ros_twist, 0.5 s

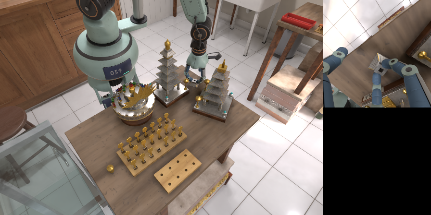R 312 286 30, -2 3 -100, 55 -84 -4, 56, tips 0 -70 147, 17 9 148, -17 9 148. Base. Camera 856 -201 655, -57 31 -76, 51 86 -3

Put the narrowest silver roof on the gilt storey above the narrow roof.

twist: {linear: {x: 0.039, y: -0.011, z: 0.167}, angular: {x: -0.01, y: -0.02, z: -0.02}}
gripper: {position: 0.041}
thumb: {thumb_x: 0.000, thumb_y: 0.000, thumb_z: 0.000}
index: {index_x: 0.000, index_y: 0.000, index_z: 0.000}
middle: {middle_x: 0.000, middle_y: 0.000, middle_z: 0.000}
cmd_vel: {linear: {x: 0.000, y: 0.000}, angular: {z: 0.000}}
